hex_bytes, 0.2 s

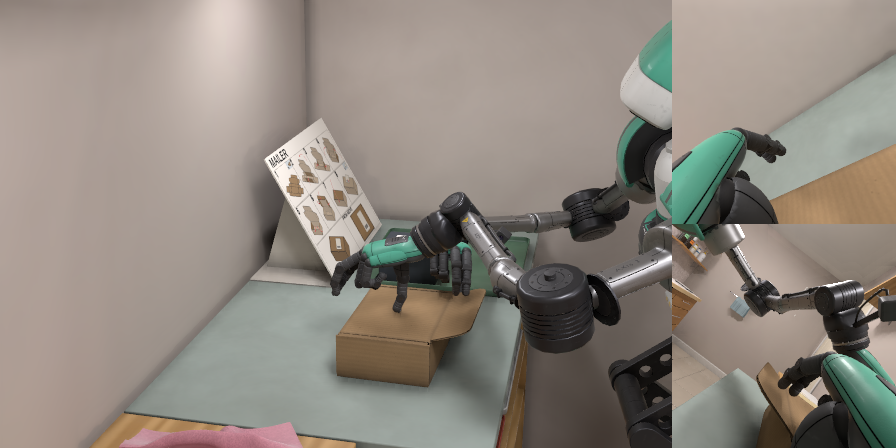R 214 658 1608, -7 71 -70, -7 -71 -70, 70, tips 15 4 125, 24 89 126, 7 90 125, -10 40 66, -22 39 60. L 50 631 1550, -29 96 6, 95 29 -11, 93, tips 16 4 124, 24 -103 125, 7 -104 125, -10 -41 66, -22 -39 59. Base. Camera 736, 0 31 95, 100 1 0

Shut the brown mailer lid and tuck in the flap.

8617C57A880080080051081680A8008007DA8008047C87FF80080080080080080080080080080080080005F8057F4806800800800800800800800800800800800800800800800
